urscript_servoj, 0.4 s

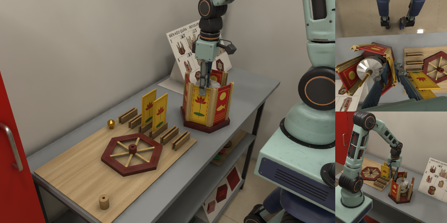R joints -1 15 -13 124 4 42 -29, 402 -74 999, -1 -1 -100, -24 97 0, 20. Torso joints 405. Base. Camera -48 745 1501, 50 -67 -55, -79 -61 4
servoj([-0.0129, 0.2653, -0.2267, 2.1604, 0.0767, 0.7347, -0.5088])
rq_move(218)
set_torso([0.405])
set_base([0.000, 0.000, 0.0000])

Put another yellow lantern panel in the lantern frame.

servoj([-0.0364, 0.2162, -0.1674, 2.0706, 0.0412, 0.8724, -0.6669])
rq_move(201)
